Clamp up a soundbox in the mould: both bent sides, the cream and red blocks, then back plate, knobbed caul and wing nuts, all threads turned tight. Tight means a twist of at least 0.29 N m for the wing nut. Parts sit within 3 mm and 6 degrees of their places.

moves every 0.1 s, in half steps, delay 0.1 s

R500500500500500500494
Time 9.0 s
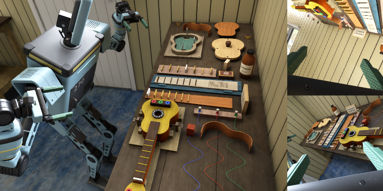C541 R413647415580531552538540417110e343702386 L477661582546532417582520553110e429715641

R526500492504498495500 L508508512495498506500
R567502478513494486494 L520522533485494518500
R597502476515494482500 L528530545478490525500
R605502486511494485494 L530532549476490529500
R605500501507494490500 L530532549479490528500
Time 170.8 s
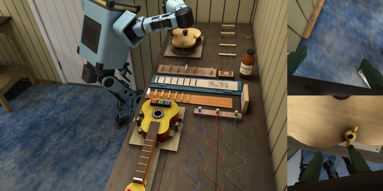C541 R528710651501600499519499402051e545647575 L432867732554584493487500401110e391750710

R534500526502488501500e503496517
R546500514501488498500
R546500501501488498500
R539500487500486500500
R528500473500486500500
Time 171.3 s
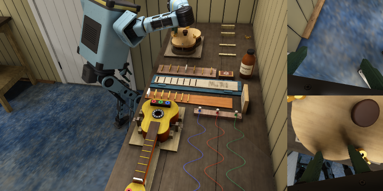C541 R538710655500600500530499404051e546647579 L432868732554584493487500401110e391750710

R515500463500488500500
R499500458500488500500
R483500459500488500500
R466502465500488500500
R451502473500488500500e490498478
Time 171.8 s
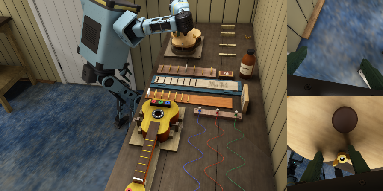C541 R538710645500600500540500409051e543650569 L432867732554584493487500401110e391750709

R449500488498486499500
R454500504498488499500
R463502518500488500500
R473500531502488501500
R487500538499488502500
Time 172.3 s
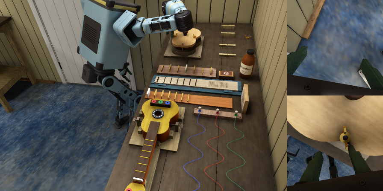C541 R527710645501600500551499414051e543649569 L432867732554584493487500401110e391749710

R504500539499488502500
R523500537500488500500
R537500530500488500500
R543500517502486501500
R542500504503486499500
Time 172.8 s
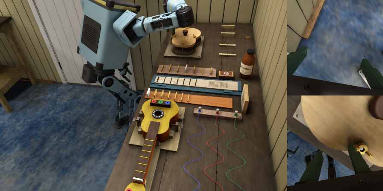C541 R531710654500600499561499420051e546647579 L432867732554584493487500401110e391749710

R536500483501488498500e493500477
R527500470500488500500
R513500462500488500500
R500500456500488500500
R481500454500486500500
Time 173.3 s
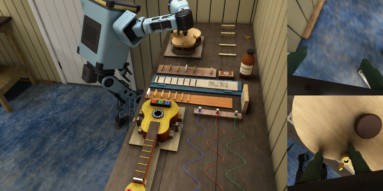C541 R538710648500600500569500428051e544649572 L432867732554584493487500401110e391749710

R464502457500486500500
R457502469498488499500
R456500485498488499500
R458500505500488500500
R463500518500488500500
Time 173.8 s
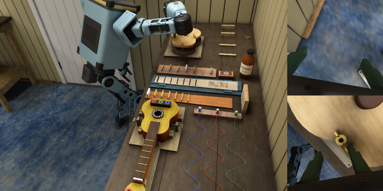C541 R528710640501600500578499437051e541651564 L432867732554584493487500401110e391749710

R475500530499488502500
R489500539499488502500e514482546
R507500543500488500500e512482545
R522500543500488500500
R533500533502488501500
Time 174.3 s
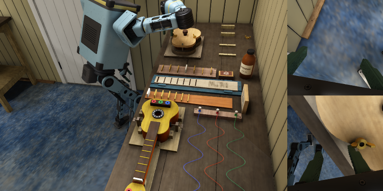C541 R525710649500600499584499446051e545648574 L432867732554584493487500401110e391749710

R538500517502488501500
R541500497501492498500
R540500481
R525500463
R513502453500500500500
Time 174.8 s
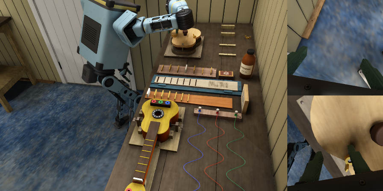C541 R535711650500600500588499452051e545649575 L432867732554584493487500401110e392749711

R511502461
R515500476
R508500488500506500500
R496500494500510500500
R493500497
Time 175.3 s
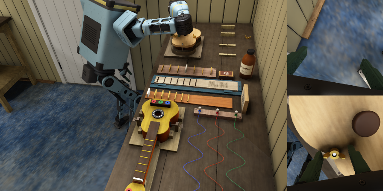C541 R537711642500600500586500449051e542652565 L432867732554584493487500401110e392749711

hold
hold
hold
R500500500500508500500
R500500500500514500480
R500500500500510500500
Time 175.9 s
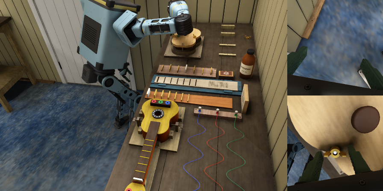C541 R537711642500600500583500445050e542652565 L432867732554584493487500401110e392749711

R500500500500504500500
hold
R500500500500506500500e498492499
R500500500500538500500e498490499
R500500500500572500500
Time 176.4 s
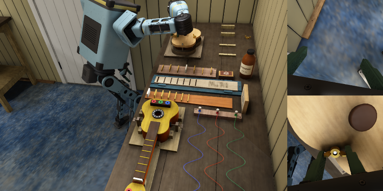C541 R537711642500600500579499439040e542652565 L432867732554584493487500401110e392749710

R500500500500590500500
R500500500500592500500
R500500500500592500500e498494499
R500500500500586500500
R500500500500556500500
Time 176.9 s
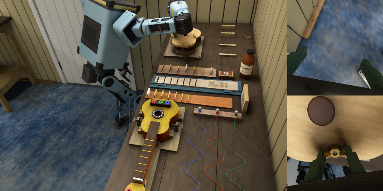C541 R537711642500600500510500401040e542651565 L432867732554584493487500401110e391749710

hold
R500500500500508500500
hold
hold
R500500500500502500513
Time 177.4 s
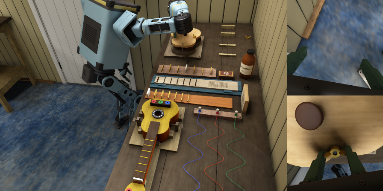C541 R537711642500600500494500400041e542651565 L432867732554584493487500401110e391749710

hold
hold
hold
hold
hold
R503460499
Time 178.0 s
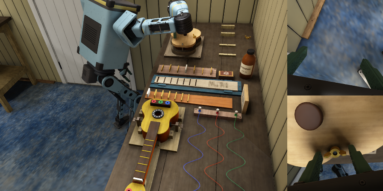C541 R537711642500600500493500400054e542651565 L432867732554584493487500401110e391749710

R511422496501502498500
R538416489498508495500
R565438479495514491500e490478493
R590464471494518489500
R603486467493520486500
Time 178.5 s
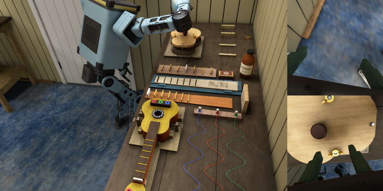C541 R547694639505600498486498401054e540646564 L432867732554584493487500401110e391749710

R606500465491522485500
R608502465491522485500
R608500465492522483500
R605500466492522483500e504494511
R605500466494520484500
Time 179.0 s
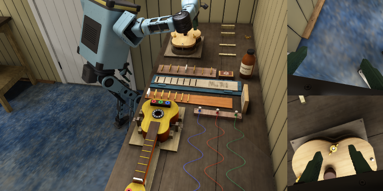C541 R575693630516598489466495406054e540648563 L432867732554584493487500401110e391749710

R600498468493520486500
R564500481495512491500
R525502494498504495500
hold
hold
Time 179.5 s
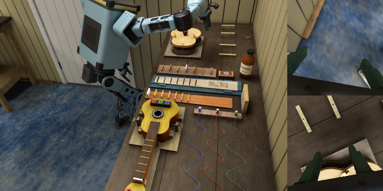C541 R592693624522596483455494411054e541647566 L432867732554584493487500401110e391749710

hold
B508498505
B522494513
B538491521
B549488527
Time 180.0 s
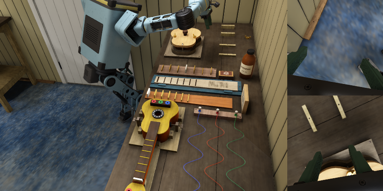C541 R596693630524596483457495410054e546647570 L435867734554584495490501401110e394749711

B554487530
B553488530
B546490526
B533492519
B518495511
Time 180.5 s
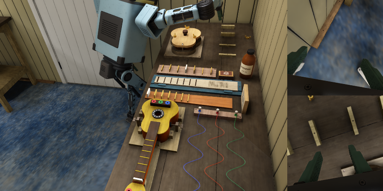C541 R623694662525596485467494406054e578647596 L451868748554584500500500400110e412749720

hold
hold
hold
hold
hold
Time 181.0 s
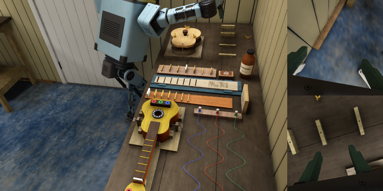C541 R624693664525596486468494405054e583647600 L451867749554584501501500400110e414749722

hold
hold
R545506492499510493493
R593516483497518488486
R612520481495522487500
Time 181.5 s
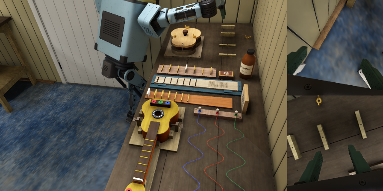C541 R631694663527595484463495407045e583647601 L452867749554584501501500400110e414749722

R612518481494522484493
R610518480495522482500
R608522479495522482493
R604536479494522484500
R589552483496518485500
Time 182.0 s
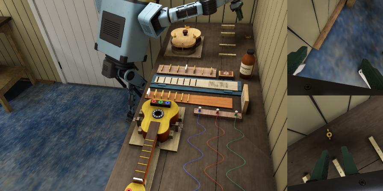C541 R660700658536590473445497417026e586649615 L452867749554584501501500400110e414749722

R560570490498512490500
R531582494500504496496
R512592499e502538514
R504588500
R500554500
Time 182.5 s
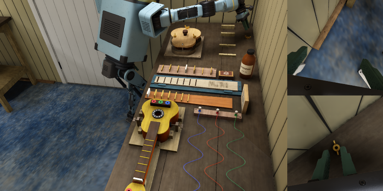C541 R671720656538587469439499421022e588660628 L452867749554584501501500400110e414749722

R500518500
hold
hold
R498522499500490500500
R498542499500480500500
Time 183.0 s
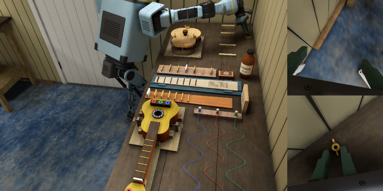C541 R671725656539587470440499420022e588663629 L452867749554584501501500400110e414749722

R499544497500484500500
R500530500
hold
R499504502
hold
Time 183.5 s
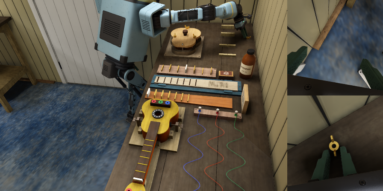C541 R671733656541587473447499415022e588666625 L452867749554584501501500400110e414749722

R500500500500500500478
hold
hold
hold
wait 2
R500460500
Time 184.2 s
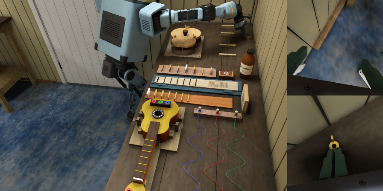C541 R671733656541587473447499415002e588666625 L452867749554584501501500400110e414749722

R500420500
R498402499
R498404499
R498406499
R492406503498498499500
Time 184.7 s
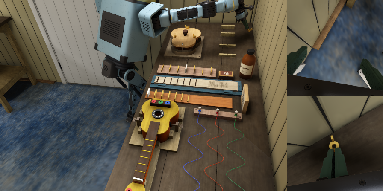C541 R671715656541587473447499415002e588658623 L452867749554584501501500400110e414749722

R474418510498492499500e493456477
R453434516500486500500e490460458
R432460524499476502500e488472440
R416484530499468502500
R406496534502466501500
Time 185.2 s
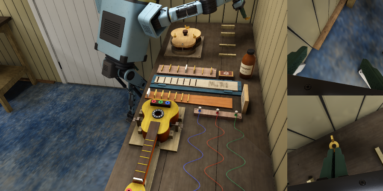C541 R661695659544587477457499410002e586648614 L452867749554584501501500400110e414749722

R402500537502466501500
R401500539499466502500
R399502538499466502500
R399502538501466503500e491498472
R407500537501468503500e493494481
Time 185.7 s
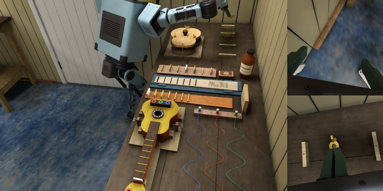C541 R636694669549587492487499401002e583648600 L452867749554584501501500400110e414749722

R441500524500480500500
R479502508500492500500
hold
hold
B499500499
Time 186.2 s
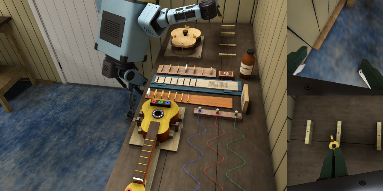C541 R623694674549587500502499400002e582648597 L452867749554584501501500400110e414749722

R499500502 B492501491
B480502477
B466504460
B454505447
B446506437
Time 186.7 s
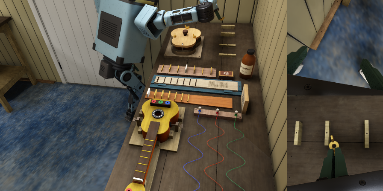C541 R618695659549587497496499400002e572648584 L452868744554584497495500400110e413749720

B441508432
B441508431
B445507435
B452506443
B463505456
